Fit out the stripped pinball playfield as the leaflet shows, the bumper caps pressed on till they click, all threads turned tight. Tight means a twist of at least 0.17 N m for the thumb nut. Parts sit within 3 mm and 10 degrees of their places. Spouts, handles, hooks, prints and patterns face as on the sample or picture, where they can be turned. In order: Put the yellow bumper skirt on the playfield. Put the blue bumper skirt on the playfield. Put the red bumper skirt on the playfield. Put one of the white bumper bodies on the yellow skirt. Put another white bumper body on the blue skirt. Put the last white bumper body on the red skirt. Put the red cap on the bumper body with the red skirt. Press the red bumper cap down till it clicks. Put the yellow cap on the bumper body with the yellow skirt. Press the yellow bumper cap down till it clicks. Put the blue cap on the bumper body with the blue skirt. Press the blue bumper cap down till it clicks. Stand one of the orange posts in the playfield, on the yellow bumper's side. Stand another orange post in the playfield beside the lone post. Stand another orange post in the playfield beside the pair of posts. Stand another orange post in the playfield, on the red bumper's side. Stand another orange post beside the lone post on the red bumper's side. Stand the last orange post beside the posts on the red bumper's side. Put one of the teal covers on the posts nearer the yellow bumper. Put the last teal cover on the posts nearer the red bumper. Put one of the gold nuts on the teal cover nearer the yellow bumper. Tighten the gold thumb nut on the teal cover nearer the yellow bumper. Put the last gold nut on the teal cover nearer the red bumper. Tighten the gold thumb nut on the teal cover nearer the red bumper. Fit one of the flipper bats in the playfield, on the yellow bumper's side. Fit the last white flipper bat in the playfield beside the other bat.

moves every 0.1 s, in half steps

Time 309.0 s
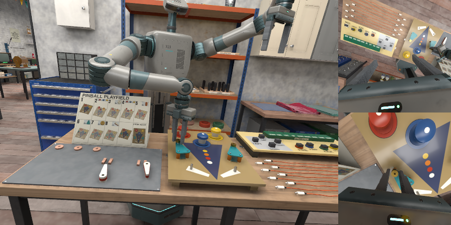C518 R518593432500600500588500453033e434515425 L621482460500600500413500451128e641436540

R499498501500344500500
R499498501500344500500
R499498501500346500500
R499496501500354500500e509468490
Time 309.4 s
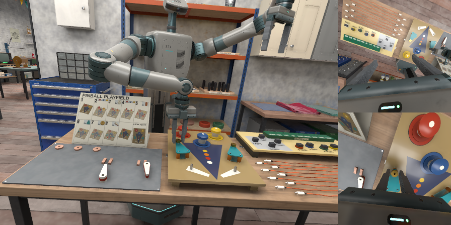C518 R518593432500600500597500523033e435510423 L621482460500600500413500451128e641436540

R499498501500368500500
R499498501500406500500
R500498503500444500500
hold
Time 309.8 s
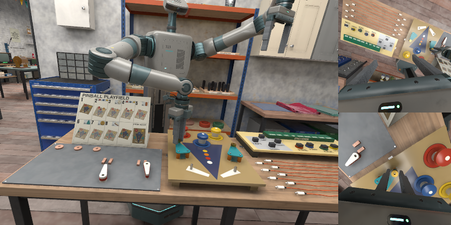C518 R518593432500600500563500577033e435507422 L621482460500600500413500451128e641436540

hold
hold
hold
R499498501500500500467
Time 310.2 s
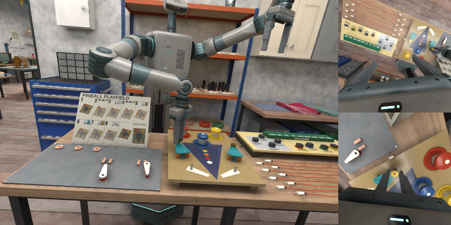C518 R518593432500600500558500581033e436506422 L621482460500600500413500451128e641436540

hold
hold
hold
R499498501500506500500
R499498501500536500500
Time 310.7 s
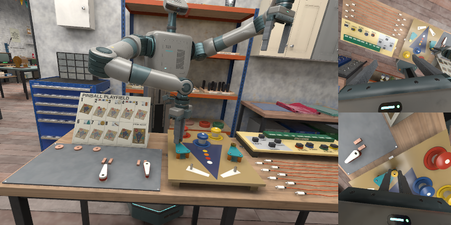C518 R518593432500600500559500581023e436506422 L621482460500600500413500451128e641436540

R499498501500572500500
R499498501500610500500
R499498501500634500500
R499498501500646500500
